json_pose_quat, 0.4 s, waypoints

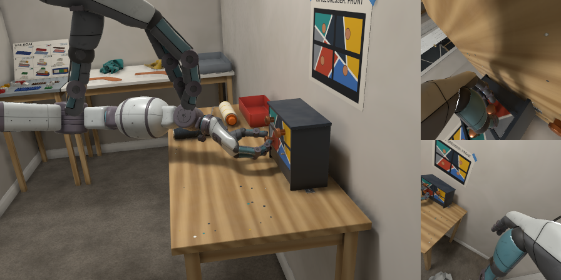R 687 -249 414, 0 0 -100, 100 0 0, 119, tips 21 -14 152, 30 130 154, 6 130 155. L 994 330 88, 100 1 -1, -1 93 38, 29, tips 22 -33 153, 34 -83 154, 9 -82 154. Base. Camera 749 -716 536, 7 92 -38, 99 -10 -7
{"right": {"position": [0.687, -0.249, 0.414], "rotation": [0.000, -0.707, -0.707, 0.000], "gripper": 0.119, "thumb": [0.021, -0.014, 0.152], "index": [0.030, 0.130, 0.154], "middle": [0.006, 0.130, 0.155]}, "left": {"position": [0.994, 0.330, 0.088], "rotation": [0.691, 0.133, 0.697, 0.139], "gripper": 0.029, "thumb": [0.022, -0.033, 0.153], "index": [0.034, -0.083, 0.154], "middle": [0.009, -0.082, 0.154]}, "base": [0.000, 0.000, 0.000]}

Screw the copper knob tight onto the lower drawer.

{"left": {"rotation": [0.697, 0.121, 0.695, 0.128]}}
